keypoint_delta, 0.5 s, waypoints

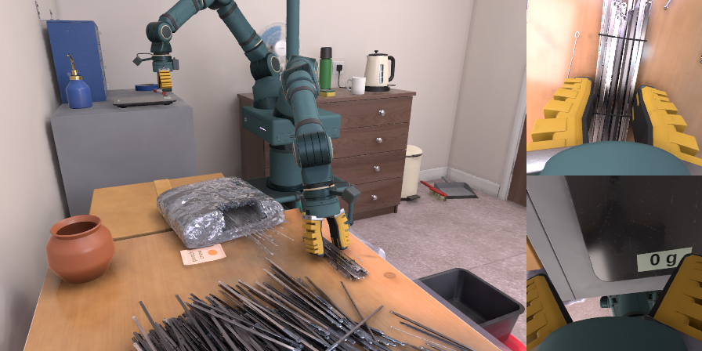R -362 149 1375, 0 100 0, -36 0 93, 87. L 126 386 655, 15 94 -31, -90 0 -44, 36. Camera 1104, -1 33 94, 100 2 0

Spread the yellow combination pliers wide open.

R500500500 L500500500486500494512501506
